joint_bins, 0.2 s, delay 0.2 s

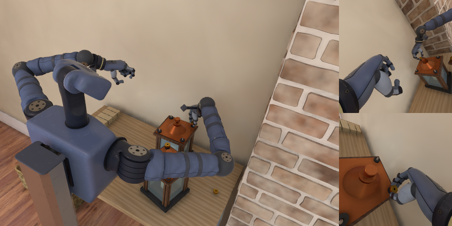R joints 73 48 -67 91 78 -61 0, 620 -198 1079, 3 1 -100, 77 64 3, 17, tips 14 29 124, 24 60 125, 6 63 126, -10 42 57, -21 39 53. L joints 98 66 -73 128 83 -46 27, 479 116 1282, 33 -34 -88, -62 63 -47, 18, tips 17 -24 106, 17 -70 108, 6 -44 74, -10 -40 66, -21 -39 60. Torso joints 781. Base. Camera -450 -606 1994, 71 36 -61, 51 -86 7

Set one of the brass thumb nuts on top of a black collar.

129 114 125 137 84 84 215 7 128 128 128 128 128 128 128 128 128 128 128 128 128 128 128 128 128 128 128 128 128 128 48 128 128 128 128 128 128 128 128 128 128 128 128 128 128 128 128 128 128 128
